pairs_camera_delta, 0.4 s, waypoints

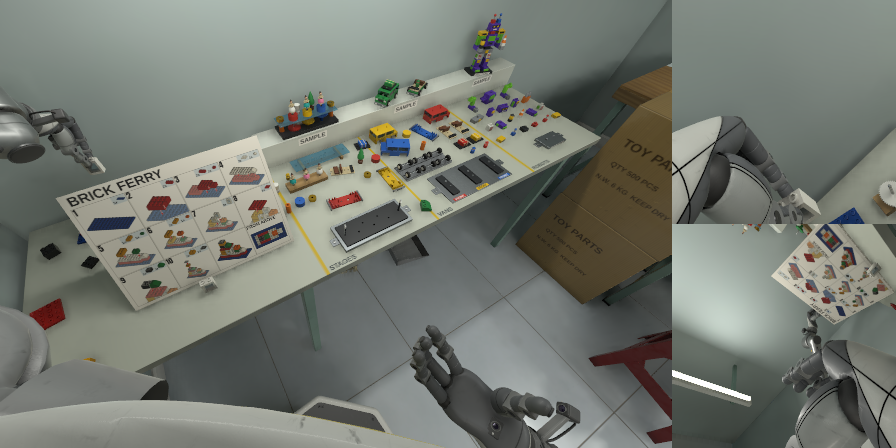R 166 164 338, -25 -72 -65, -75 -28 60, 104, tips 9 -10 133, 25 112 135, 7 113 135, -11 113 131. L -600 -158 710, 1 61 80, 34 75 -57, 2, tips 16 -36 134, 17 -61 136, 7 -48 68, -11 -46 61. Base. Camera 702, 0 -61 -80

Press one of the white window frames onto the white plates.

R: position x=+0 y=+0 z=+0 rotation rx=+0.0 ry=-0.1 rz=+0.0 thumb thumb_x=+0 thumb_y=+0 thumb_z=+0 index index_x=+0 index_y=+0 index_z=+0 middle middle_x=+0 middle_y=+0 middle_z=+0 ring ring_x=+0 ring_y=+0 ring_z=+0 | L: position x=-80 y=+68 z=+87 rotation rx=-0.2 ry=+0.1 rz=+0.3 grip=-2 thumb thumb_x=+5 thumb_y=-37 thumb_z=-17 index index_x=+8 index_y=+36 index_z=-20 middle middle_x=+0 middle_y=+0 middle_z=+0 ring ring_x=+0 ring_y=+0 ring_z=+0 | base forward=+0 left=+0 turn_left=+0.0
